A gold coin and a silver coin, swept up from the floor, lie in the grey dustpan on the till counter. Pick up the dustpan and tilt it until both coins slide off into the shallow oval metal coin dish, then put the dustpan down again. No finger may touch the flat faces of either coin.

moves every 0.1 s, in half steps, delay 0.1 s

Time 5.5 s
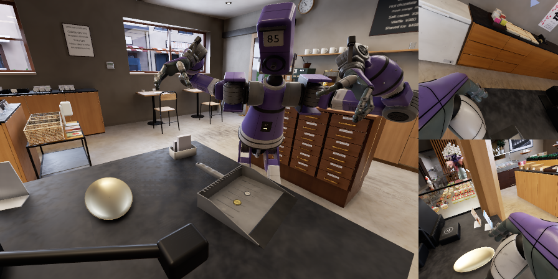C521 R463513434509568427401500488096t515488623i521606624m504606625r487607622e467512539 L590521384420553471449466579096t515512623i521394624m504394625r487393622e677530423

hold
Rt507504501i500503499m500501500
Rt537527501i501509496m500509499r500504499
Rt557557487i503525486m500522495r499513495
Rt548580466i505530479m500538483r497528485
Rt508585454i504526478m500534480r496530480
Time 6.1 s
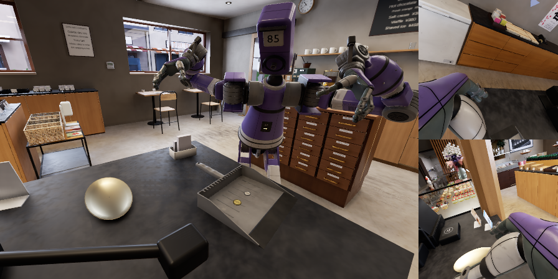C521 R463513434509568427401500488087t555515623i522616620m504618624r487612620e467512539 L590521384420553472449466579096t515512623i521394624m504394625r487393622e677530423

Rt485558465m501520484
Ri501505495m501508492r498509492
Rt490508497i501502498m500502498
Ri499482510m500489508r500496504
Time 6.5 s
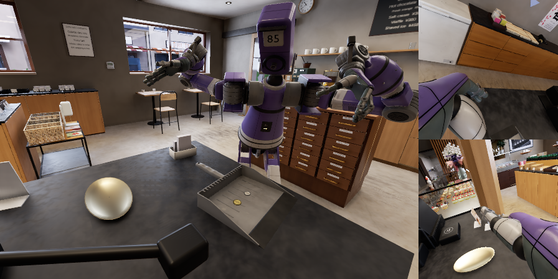C521 R463513434509568427401500488031t563599577i526639602m505652603r483643600e467512539 L590521384420553472449466579096t515512623i521394624m504394625r487393622e677530423

Rt501498502i497459511m500463517r502476514
Rt504495503i497449501m500446510r503453513
Rt503496502i499464492m500450497r503450503
Rt504497501m500471493r502465493
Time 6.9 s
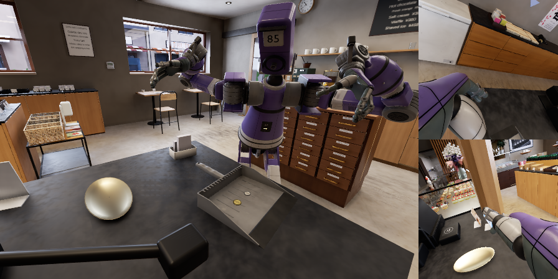C521 R463513434509568427401500488000t561599578i523597613m504614619r485615614e467512539 L590521384420553472449466579096t515512623i521394624m504394625r487393622e677530423

Rt502499500i500495497m500489496
Rt501499501m500497498r500494496
Rr500497498
R500496500e503492503 L500496500
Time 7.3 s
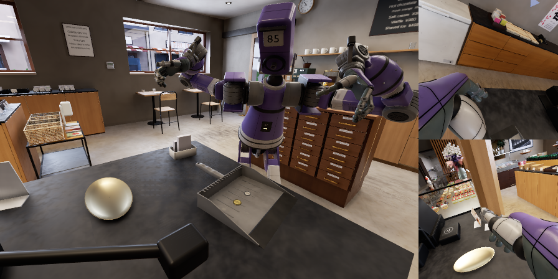C521 R463513434509568427401500488000t565596579i523581605m505585612r487580607e467512539 L590521384420553472449466579096t515512623i521394624m504394625r487393622e677530423

R501486502e510476509 L501484502e497492499
R501472502e511458513 L501470502e496480499
R501460502498500501500e510448511 L501460502498500501500e494468500
R499450503e508444510 L500450500e494462500
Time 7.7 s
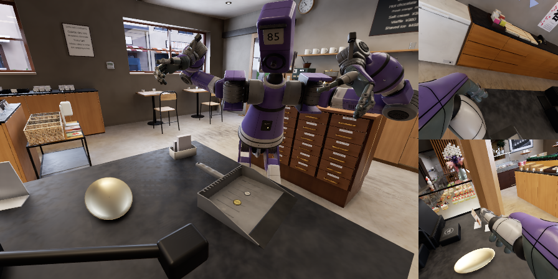C521 R463509435509568427401500488000t564596580i523580605m505584611r487578606e469507541 L590518384420553472450466580096t515512623i521394624m504394625r487393622e676528423

R499450503e505446507 L500450500e494460502
R501454502e502448506 L501454502e498458505
R501460502e499454504 L501462502e498462507
R500462500498500501500e498456505 L500460500e499462509
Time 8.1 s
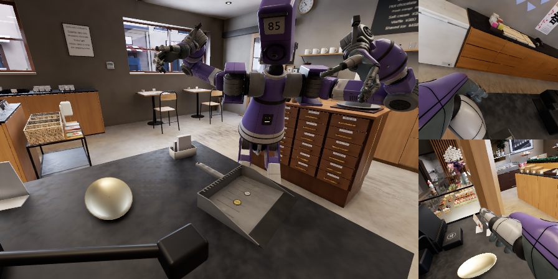C521 R463500435509568427401500488000t564596580i523580605m505584611r487578606e470495542 L590508384420552471450467580096t515512623i521394624m504394625r487393622e675519424

R500460500e496454506 L498458501498500501500e500458511
R501460502e495454504 L499460503e500458513
R501458502e495452504 L501458502e500456513
R501460502e493452505 L501458502e501456515
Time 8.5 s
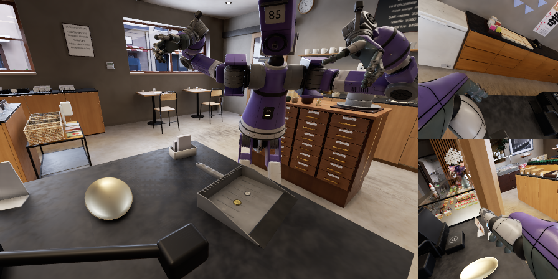C521 R463491435509567426401499488000t564596580i523580605m505584611r487578606e469485543 L590499385420552471450467580096t515512623i521394624m504394625r487393622e675510426

R500462500e491454503 L500462500e500458517
R500462500e490454502 L500462500e501460519
R500466500e487458500 L500466500e501462521
R500464500e485456499 L502464499e499460522
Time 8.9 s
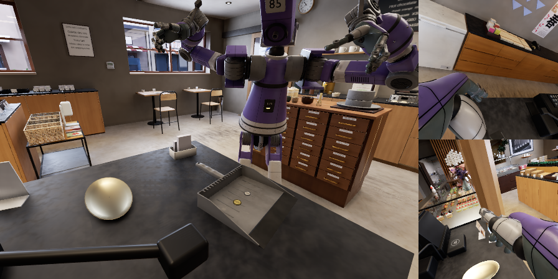C521 R463481436509567426401499488000t564596580i523580605m505584611r487578606e467474543 L590488385420552471450467580096t515512623i521394624m504394625r487393622e675501429

R499468496e481458494 L501472497e499462526
R498482494502500499500e478464491 L501488496502500499500e500470528
R499498492504500499500e486478490 L499500492504500499500e498486518
R500506494 L498508494
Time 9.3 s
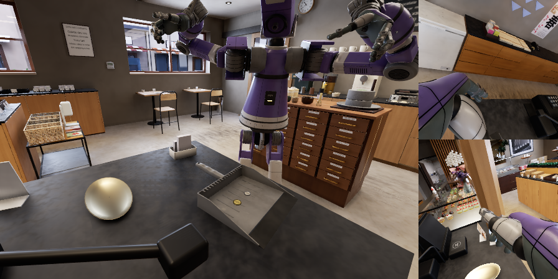C521 R463474435509567427401500488000t564596580i523580605m505584611r487578606e463465542 L590482385420552471450467580096t515512623i521394624m504394625r487393622e675493435

L499508498
hold
hold
R495508491502502499500
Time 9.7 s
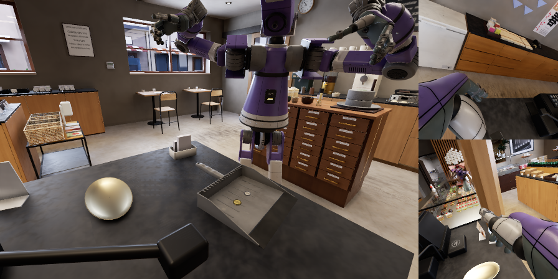C521 R463475434509568428401500488000t564596580i523580605m505584611r487578606e463464541 L590484384420553472450466579096t515512623i521394624m504394625r487393622e675493435

R488524474503502497500
R483540455505502496500
R481550441508504497500
R483560432510504498500
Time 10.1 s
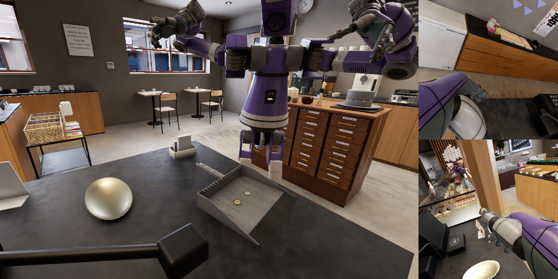C521 R461480429509570429401502489000t564596580i523580605m505584611r487578606e460465536 L590484384420553472450466580096t515512623i521394624m504394625r487393622e675493435

R493564428513502502500
R500568430515502505500
R508568433514502508500e483640372
R519570436515498512500
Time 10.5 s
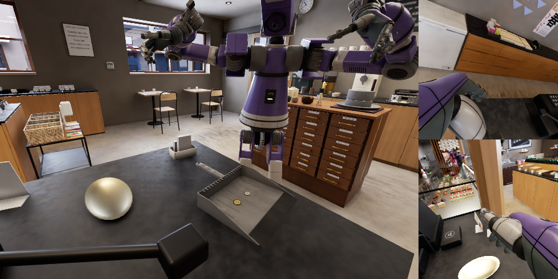C521 R459494414508577436400502491000t564596580i523580605m505584611r487578606e451481513 L590484384420553472450466580096t515512623i521394624m504394625r487393622e675493435

R532566437515492518500
R545574443515488522500
R548574450512486526500
R551580460510482526500
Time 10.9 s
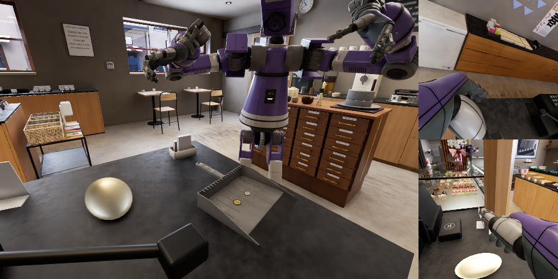C521 R464510401501584446401492486000t564596580i523580605m505584611r487578606e454503490 L590484384420553472450466579096t515512623i521394624m504394625r487393622e675493435

R553584470506480528500
R554584478504478528500
R551584481503476526500
R550588486503474525500
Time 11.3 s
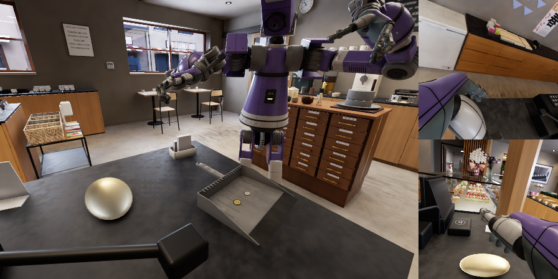C521 R475529394490586451408473471000t564596580i523580605m505584611r487578606e459513484 L590483384420553472450466580096t515512623i521394624m504394625r487393622e675493435

R548588491499474522500
R547592495499474522500
R545592496499474520500
R542594499499472520500e512532510
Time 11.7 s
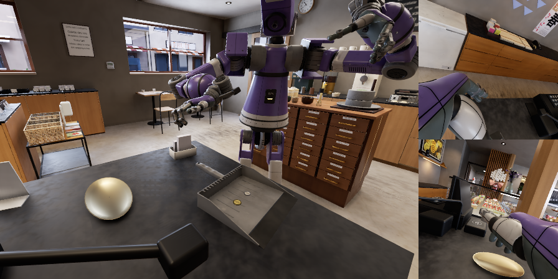C521 R486548391485585449422458454000t564596580i523580605m505584611r487578606e463522484 L590483384420553472450466580096t515512623i521394624m504394625r487393622e675493435

R541594502498472518500e512528510
R539586503497474516500
R537580503497474514500
R529568504498478511500
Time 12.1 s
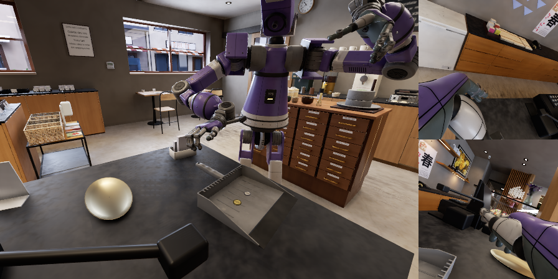C521 R495568391484582445440447440000t564596580i523580605m505584611r487578606e466529487 L590483384420553472450467580096t515512623i521394624m504394625r487393622e675493435

R520548503498484507500
R509524501499492503500
R503510501
R500500500
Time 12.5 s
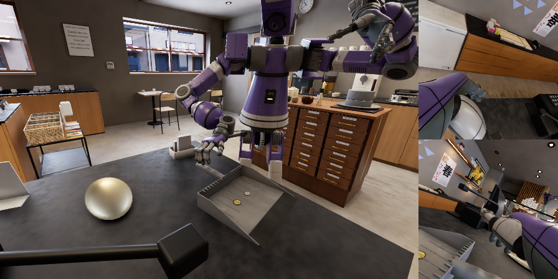C521 R500580392485580442451443434000t564596580i523580605m505584611r487578606e469533488 L590483384420553472450466580096t515512623i521394624m504394625r487393622e675493435

R500498500500500500500
hold
Re505510509
R501500497e515528524
Re523538534
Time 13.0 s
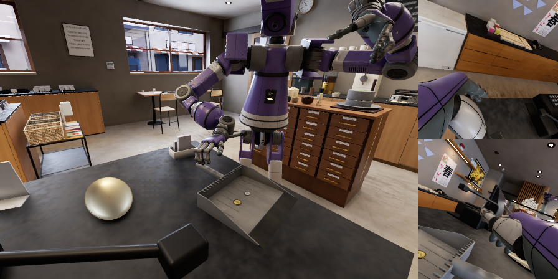C521 R500580392486580442451443434000t564596580i523580605m505584611r487578606e469534489 L590483384420553472450466580096t515512623i521394624m504394625r487393622e675493435

Re528540536
Re533542539
Re538544539
Re543544537
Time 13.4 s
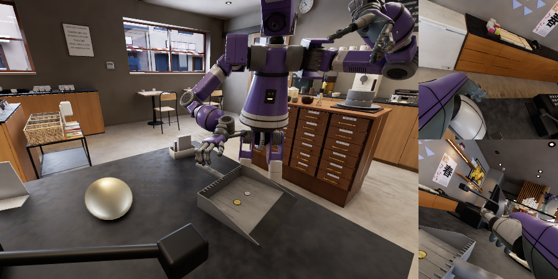C521 R500580392486580442451443433000t564596580i523580605m505584611r487578606e475543497 L590483384420553472450466580096t515512623i521394624m504394625r487393622e675493435

Re550544537
R500498500498500501500e555542535
Re563542532
Re558534525
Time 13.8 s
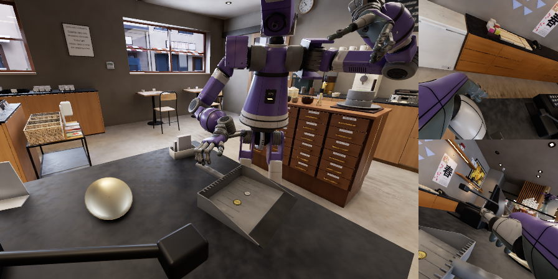C521 R500580392486580442451443434000t564596580i523580605m505584611r487578606e486552504 L590483384420553472450466580096t515512623i521394624m504394625r487393622e675493435

R498500501
hold
hold
hold
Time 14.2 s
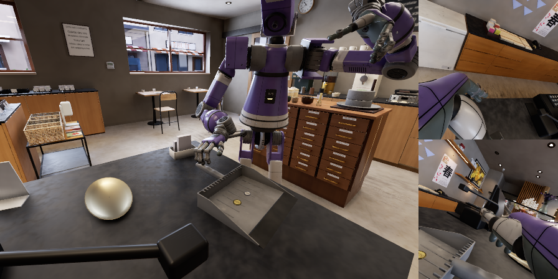C521 R500580392486580442451443434000t564596580i523580605m505584611r487578606e493556508 L590483384420553472450466580096t515512623i521394624m504394625r487393622e675493435

hold
R500510500
R497522499
R497534499
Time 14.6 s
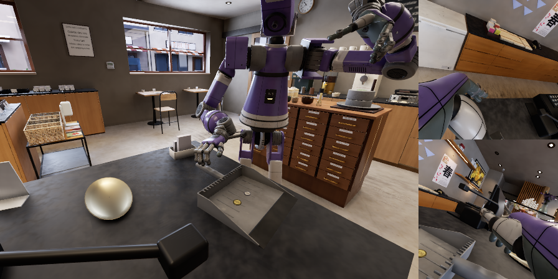C521 R500581392486580442452443434000t564596580i523580605m505584611r487578606e493557508 L590483384420553472450466580096t515512623i521394624m504394625r487393622e675493435

R497544499
R498552501
R499552503
R501540504
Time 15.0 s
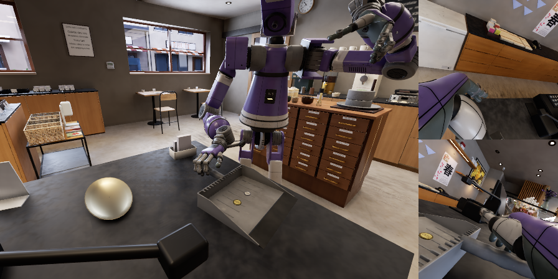C521 R499590392486580442451443434000t564596580i523580605m505584611r487578606e497558508 L590483384420553472450466580096t515512623i521394624m504394625r487393622e675493435

R504532505
R504520505
R502512506
R501506504
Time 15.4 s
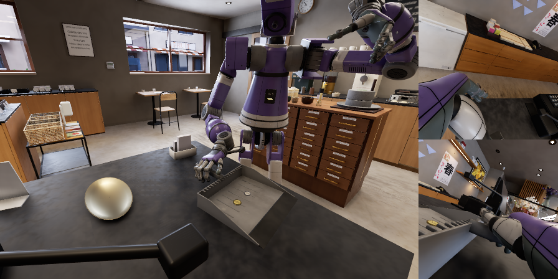C521 R500597393486580441452443434000t564596580i523580605m505584611r487578606e501560509 L590483384420553472450466580096t515512623i521394624m504394625r487393622e675493435

hold
hold
Ri499487492m500485493
R500502500500500500500
Ri500488492m500486492
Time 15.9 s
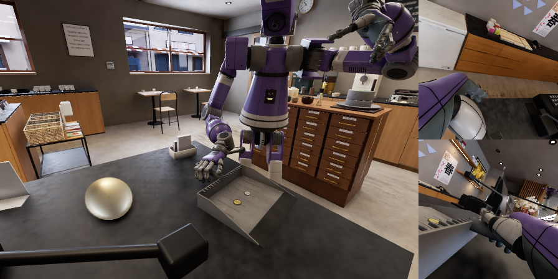C521 R500598393486580442452443434000t564596580i523579605m505584610r487578606e501560510 L590483384420553472450466580096t515512623i521394624m504394625r487393622e675493435

Ri500500501m500489490
R500500500500500500500i500502502m500490489
Rm501492489
Ri500498498m501499499r500494495
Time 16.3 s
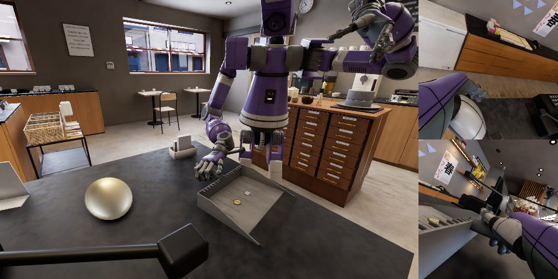C521 R500598393485580442452443433000t564596580i522569599m504562595r487578606e501560510 L590483384420553472450466580096t515512623i521394624m504394625r487393622e675493435

Rt499500500i500497498m500499498r500493495
Rt498501500i500496497m499498498r500493496
Rt496502499i500495496r500494497
Ri500495496m500497496r501494496
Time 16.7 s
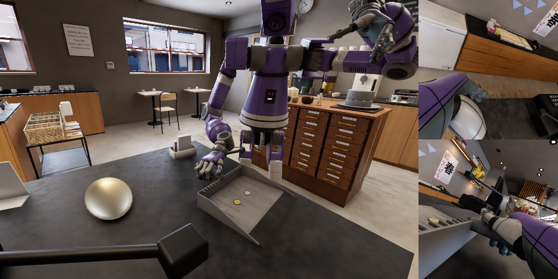C521 R500598393485580442452443433000t563596580i522567598m505559590r487572601e501560509 L590483384420553472450466580096t515512623i521394624m504394625r487393622e675493435

Ri500495495m501497496r501494496
Rt499500500i500496496r501495496
Rm500499497r500497498
Ri500498498m500499497r500498498
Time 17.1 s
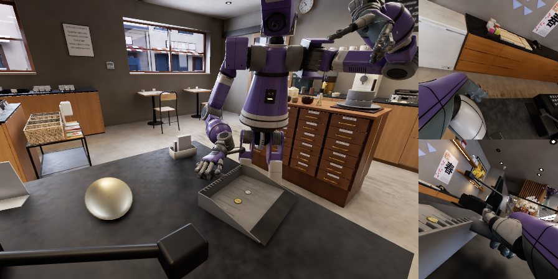C521 R500598393485580442452443433000t560598579i522562594m505555586r487564596e501560509 L590483384420553472450466580096t515512623i521394624m504394625r487393622e675493435

Ri500498498m500499497r500498498
Ri500498498m500499497r500498498
Rt503499501i500498498m500499497r500498498
Rt504498501i500498498r500498498
Ri500498498m500499497r500498498
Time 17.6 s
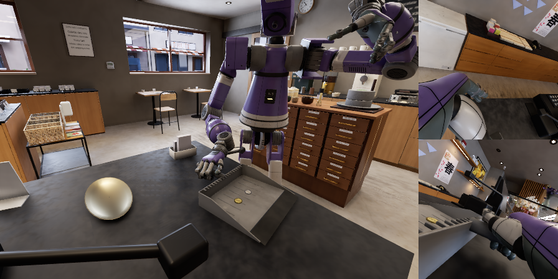C521 R500598393485580442452443433000t562597579i522559593m505554582r487561592e501560509 L590483384420553472450466580096t515512623i521394624m504394625r487393622e675493435

Ri500498498r500498498
Ri500498498m500499497r500498498
Ri500498498r500498498
Ri500498498m500499497r500498498
Ri500498498r500498498
Ri500497496r500497497
Ri500497496m500499497r500497496
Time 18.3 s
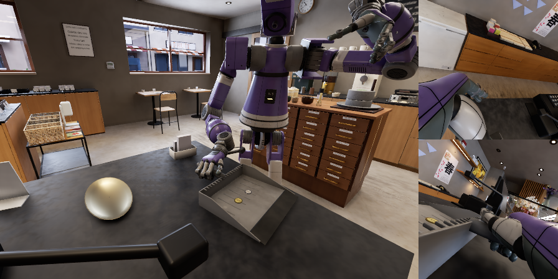C521 R500598393485580442452443433000t564596579i522556591m505552580r487557588e501560509 L590483384420553472450466580096t515512623i521394624m504394625r487393622e675493435

Ri500497495
Ri500498496m500499497r501498496
Ri500498496m500499496
Ri500498496r500498497
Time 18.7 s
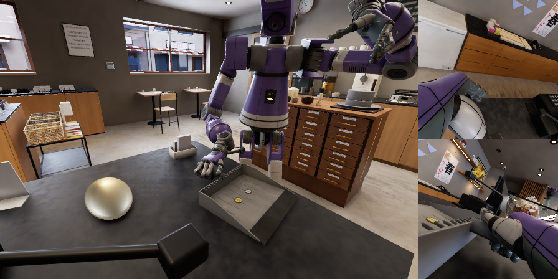C521 R500598393485580442452443433000t564596579i522552586m505550579r487554584e501560509 L590483384420553472450466580096t515512623i521394624m504394625r487393622e675493435

Ri500498496m500499496r500498497
Ri500498496m500499496r500498497
Ri500498496r500499497
Ri500498496m500499496r500499497
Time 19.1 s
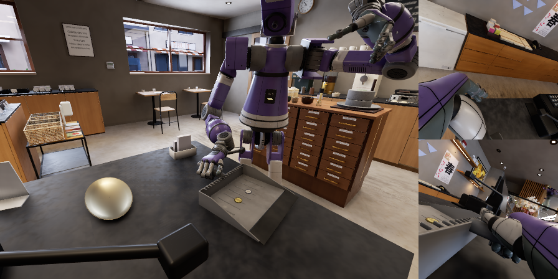C521 R500598393485580442452443433000t564596579i522550584m505548578r488551580e501560509 L590483384420553472450466580096t515512623i521394624m504394625r487393622e675493435

Ri500498496r500499497
Rm500499496r500499497
Ri500498496m500499496r500499497
Rr500499497
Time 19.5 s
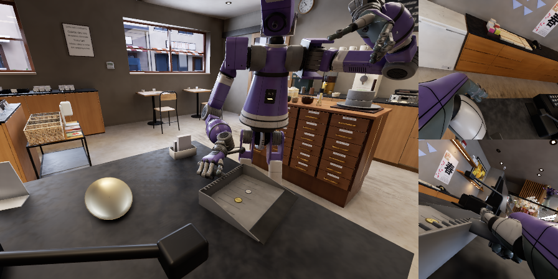C521 R500598393485580442452443433000t564596579i522548583m505547576r488550576e501560509 L590483384420553472450466580096t515512623i521394624m504394625r487393622e675493435

R500496500m500499496r500499497
R499488498498500501500i500498496r500499497
R495476493494502502500m500499496r500499497
R494464489492502501500m500500496
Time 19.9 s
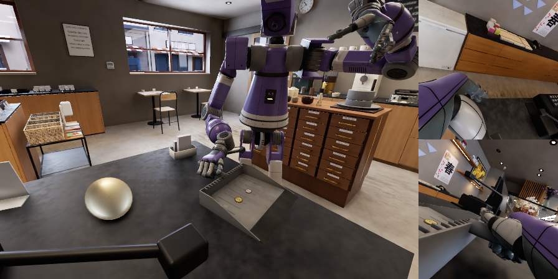C521 R500597393485580442452443434000t564596579i522546581m505546575r488549573e501560509 L590483384420553472450466580096t515512623i521394624m504394625r487393622e675493435

R494456489492502501500i500499496m500500496r500500497e488496496
R493456492492502503500m500500496r500500497
R495460491494502500500i500499496m500500496
R495470493494502500500i500499496m500500495r500500497
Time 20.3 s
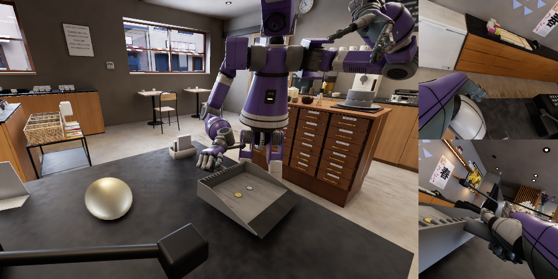C521 R499590391482577439452439437000t564596579i522544580m505544574r488548571e499559509 L590483384420553472450466580096t515512623i521394624m504394625r487393622e675493435

R497482497i500499496r500500497
R499492498i500499496r500500497
Ri500499496m500500495r500500497
Rr500500497
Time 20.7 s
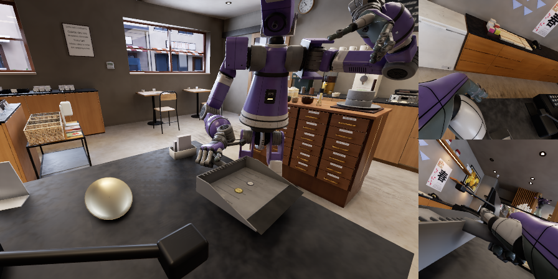C521 R498584390480575437453437439000t564596579i522543579m505542572r488546569e499559508 L590483384420553472450466580096t515512623i521394624m504394625r487393622e675493435

Ri500499495r500500497
R497498499497504497500m500501495r500500497
R489496498497508497500
R478492497499516498500i500499495m500501495r500500497
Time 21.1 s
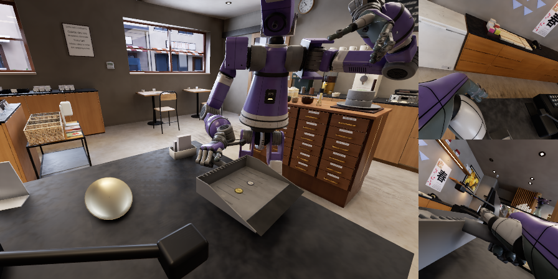C521 R497584389480575437452436440000t565596579i521542578m505541572r488545569e499559508 L590483384420553472450466580096t515512623i521394624m504394625r487393622e675493435

R466488495500524500500
R460488495498530501500r500500497
R456490501496534501500m500501495e525508476
R452490509497536503500r500500496
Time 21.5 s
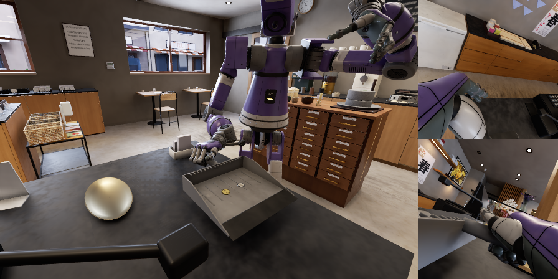C521 R491583389471575440445436447000t565596579i521541578m505541571r488544568e504561504 L590483384420553472450466580096t515512623i521394624m504394625r487393622e675493435

R450492516498534505500
R452494520496534506500m500501495
R452496526498536507500
R454496532498536507500
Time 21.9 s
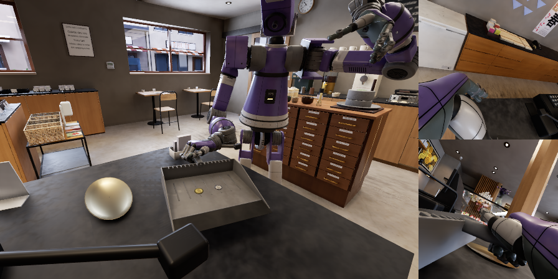C521 R478581392452572450434433466000t565596579i521541577m505541571r488544568e508562500 L590483384420553472450466580096t515512623i521394624m504394625r487393622e675493435

R454496538498536505500
R457494546499534504500
R457488552502534506500
R461484557507536502500
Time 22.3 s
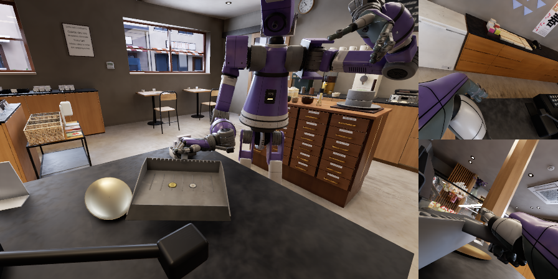C521 R469580399439570463431430482000t565596579i521541577m505540571r488544568e512563498 L590483384420553472450466580096t515512623i521394624m504394625r487393622e675493435

R464478560511534500500e497498497
R468474563513532500500e485496501
R472476568514532497500e491498503
R475482571515532494500
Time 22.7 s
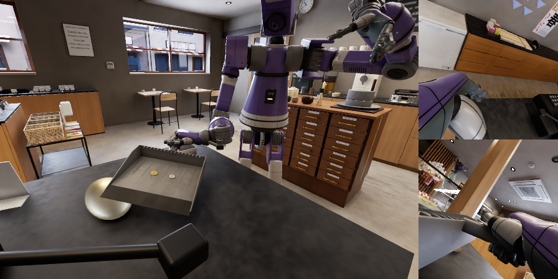C521 R460576413431570485430429495000t565596579i521541577m505540571r488544568e512563498 L590483384420553472450466580096t515512623i521394624m504394625r487393622e675493435

R477484572513532495500
R481488569511530496500
R483492557507526495500
R487494545503520497500
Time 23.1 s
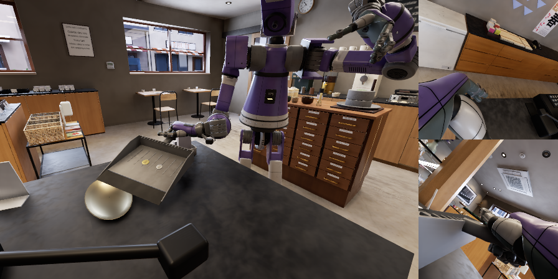C521 R454573431433573512427432505000t565596579i521541577m505540571r488544568e512563499 L590483384420553472450466580096t515512623i521394624m504394625r487393622e675493435

R493496528500512500500
R497498514499508503500
hold
hold
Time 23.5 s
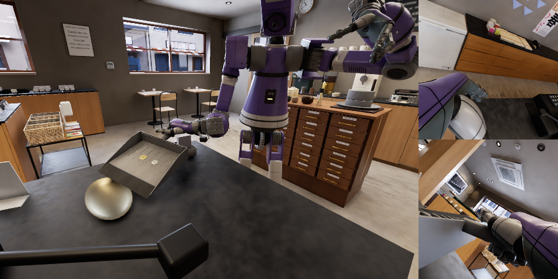C521 R452572439436574521427433512000t565596579i521541577m505540571r488544568e513563500 L590483384420553472450466580096t515512623i521394624m504394625r487393622e675493435

hold
R502502499496500499500
R504506499495502498500
R503504497495504493500m500501496
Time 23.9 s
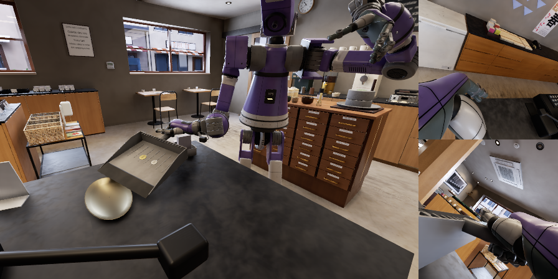C521 R452573438436574521427433513000t565596579i521541577m505540571r488544568e513563500 L590483384420553472450466580096t515512623i521394624m504394625r487393622e675493435

R504500492497504491500i500500496
R501494491500504489500r500500497
R499490492503504490500
R500486494502502495500
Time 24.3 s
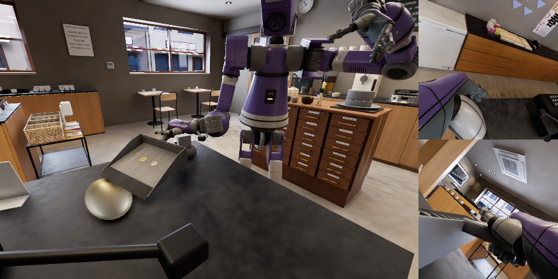C521 R453573437442578523423438515000t565596579i521541577m505540571r488544568e514563496 L590483384420553472450466580096t515512623i521394624m504394625r487393622e675493435

R498484494503500497500
R497484497i500500497
R499486496501500497500
R499490496
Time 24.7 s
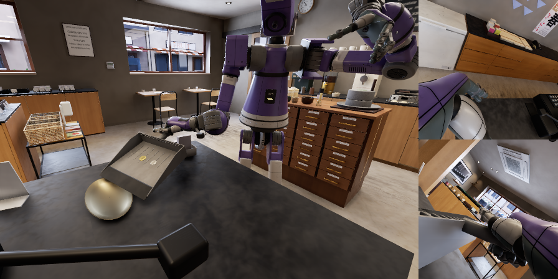C521 R453570436445580526421441514000t565596579i521541578m505540571r488543567e513562493 L590483384420553472450466580096t515512623i521394624m504394625r487393622e675493435

R499490496502500499500
R499490496502500499500
R499490496502500499500
R499490496502500499500
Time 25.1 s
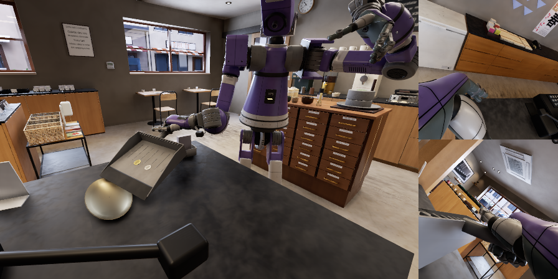C521 R452568435447580528419442512000t565596579i521541578m505540571r488543567e512562491 L590483384420553472450466580096t515512623i521394624m504394625r487393622e675493435

R499490496501500497500
R499490496501500497500
R499490496
R499490496502500499500
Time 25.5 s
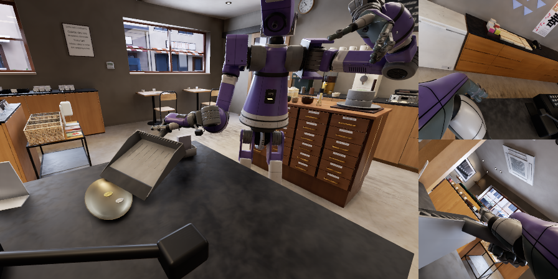C521 R452566435448580531418443510000t565596579i521541578m505540571r488543567e512561489 L590483384420553472450466580096t515512623i521394624m504394625r487393622e675493435

R499490496
R497490497502500499500
R497490497501500497500
R499490496501500497500
